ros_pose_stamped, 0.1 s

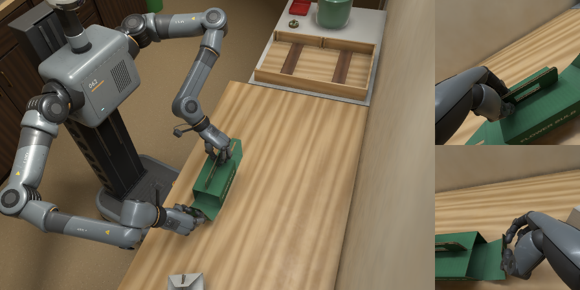R 576 -201 847, -13 69 -72, 97 -7 -24, 1, tips 17 34 107, 25 59 108, 6 44 75, -13 40 67. L 544 3 856, 7 -17 -98, -99 -15 -5, 0, tips 17 -39 123, 24 -55 125, 6 -55 123, -14 -43 56. Base. Camera 1004 -581 1859, -39 50 -78, 85 52 -9
right_pose: {position: {x: 0.5761, y: -0.2014, z: 0.8468}, orientation: {x: -0.707, y: -0.598, z: -0.188, w: 0.327}}
right_gripper: {position: 0.0013}
right_thumb: {thumb_x: 0.0170, thumb_y: 0.0336, thumb_z: 0.1073}
right_index: {index_x: 0.0251, index_y: 0.0590, index_z: 0.1084}
right_middle: {middle_x: 0.0056, middle_y: 0.0437, middle_z: 0.0748}
right_ring: {ring_x: -0.0131, ring_y: 0.0405, ring_z: 0.0671}
left_pose: {position: {x: 0.5440, y: 0.0029, z: 0.8556}, orientation: {x: 0.755, y: -0.649, z: 0.086, w: 0.042}}
left_gripper: {position: 0.0000}
left_thumb: {thumb_x: 0.0167, thumb_y: -0.0389, thumb_z: 0.1232}
left_index: {index_x: 0.0242, index_y: -0.0548, index_z: 0.1248}
left_middle: {middle_x: 0.0056, middle_y: -0.0551, middle_z: 0.1226}
left_ring: {ring_x: -0.0136, ring_y: -0.0430, ring_z: 0.0562}
base: {forward: 0.0000, left: 0.0000, turn_left: 0.000}

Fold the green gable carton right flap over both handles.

right_pose: {position: {x: 0.5803, y: -0.2234, z: 0.8287}, orientation: {x: -0.711, y: -0.591, z: -0.185, w: 0.333}}
right_gripper: {position: 0.0015}
right_thumb: {thumb_x: 0.0169, thumb_y: 0.0335, thumb_z: 0.1073}
right_index: {index_x: 0.0250, index_y: 0.0597, index_z: 0.1086}
right_middle: {middle_x: 0.0056, middle_y: 0.0440, middle_z: 0.0754}
left_pose: {position: {x: 0.5438, y: 0.0028, z: 0.8539}, orientation: {x: 0.754, y: -0.650, z: 0.084, w: 0.042}}
left_gripper: {position: 0.0004}
left_thumb: {thumb_x: 0.0183, thumb_y: -0.0479, thumb_z: 0.1205}
left_index: {index_x: 0.0242, index_y: -0.0480, index_z: 0.1224}
left_middle: {middle_x: 0.0056, middle_y: -0.0524, middle_z: 0.1214}
left_ring: {ring_x: -0.0135, ring_y: -0.0431, ring_z: 0.0561}
